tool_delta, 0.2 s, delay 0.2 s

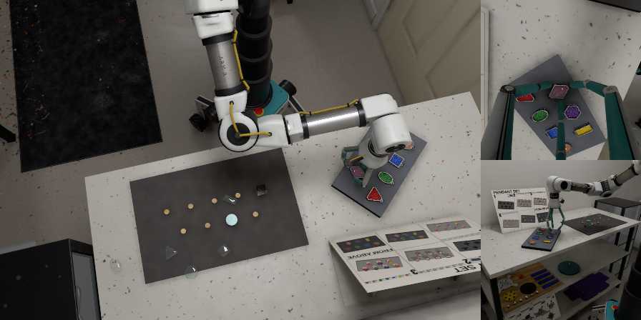R 349 1191 351, -2 100 0, 10 1 99, 46, tips 0 -30 200, 25 14 199, -26 15 199. Base. Camera 1242, -1 95 31, 100 1 0

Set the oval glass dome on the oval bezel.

R593453490500500513499t500500500i500500500m500500500 B500500500
